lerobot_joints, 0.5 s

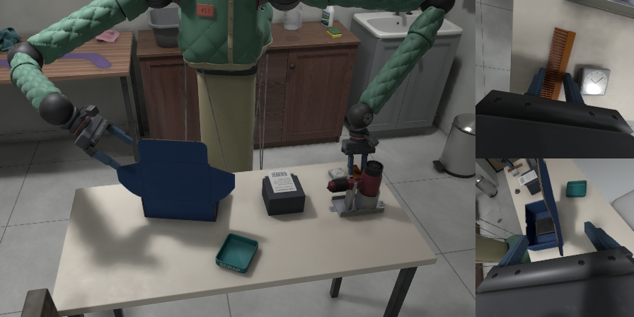R joints 49 56 -54 106 -71 64 -56, 733 -211 262, -1 77 -64, 100 0 -2, 110. L joints 30 91 -79 126 -146 44 74, 438 545 14, 30 6 -95, 21 -98 0, 36. Torso joints 809. Base. Camera 1678 204 964, -80 -7 -60, -9 100 0
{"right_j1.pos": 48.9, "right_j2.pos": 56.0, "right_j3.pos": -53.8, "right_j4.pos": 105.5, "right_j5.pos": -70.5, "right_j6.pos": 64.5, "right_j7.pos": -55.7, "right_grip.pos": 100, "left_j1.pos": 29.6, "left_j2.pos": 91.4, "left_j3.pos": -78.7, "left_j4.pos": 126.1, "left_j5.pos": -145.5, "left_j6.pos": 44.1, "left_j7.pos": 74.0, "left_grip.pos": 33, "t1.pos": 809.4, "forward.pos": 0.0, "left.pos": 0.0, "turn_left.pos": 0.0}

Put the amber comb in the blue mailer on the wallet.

{"right_j1.pos": 48.9, "right_j2.pos": 56.1, "right_j3.pos": -53.8, "right_j4.pos": 105.6, "right_j5.pos": -70.5, "right_j6.pos": 64.5, "right_j7.pos": -55.7, "right_grip.pos": 100, "left_j1.pos": 31.2, "left_j2.pos": 94.1, "left_j3.pos": -76.1, "left_j4.pos": 130.0, "left_j5.pos": -140.5, "left_j6.pos": 46.2, "left_j7.pos": 69.4, "left_grip.pos": 26, "t1.pos": 809.3, "forward.pos": 0.0, "left.pos": 0.0, "turn_left.pos": 0.0}
